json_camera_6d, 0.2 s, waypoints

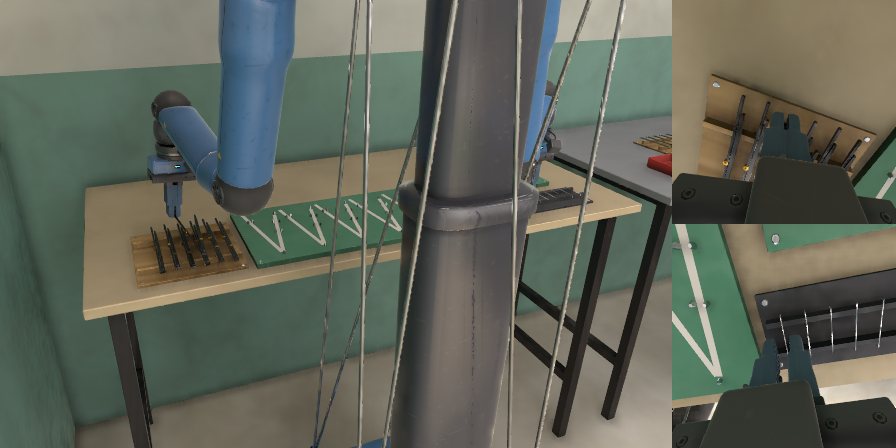R 465 -90 1384, 0 90 43, 93 -16 33, 13. L -356 -31 1236, -10 91 40, 86 -12 49, 3. Base. Camera 547, 0 -90 -43
{"right": {"position": [0.465, -0.090, 1.384], "rotation": [-0.369, -0.402, 0.838, 0.929, -0.155, 0.335], "gripper": 0.013}, "left": {"position": [-0.356, -0.031, 1.236], "rotation": [-0.499, -0.390, 0.774, 0.861, -0.120, 0.494], "gripper": 0.003}, "base": [0.000, 0.000, 0.000]}

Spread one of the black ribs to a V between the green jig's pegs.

{"right": {"position": [0.465, -0.090, 1.384], "rotation": [-0.369, -0.399, 0.840, 0.930, -0.156, 0.334], "gripper": 0.013}, "left": {"position": [-0.274, -0.046, 1.270], "rotation": [-0.468, -0.403, 0.786, 0.876, -0.097, 0.472], "gripper": 0.000}, "base": [0.000, 0.000, 0.000]}
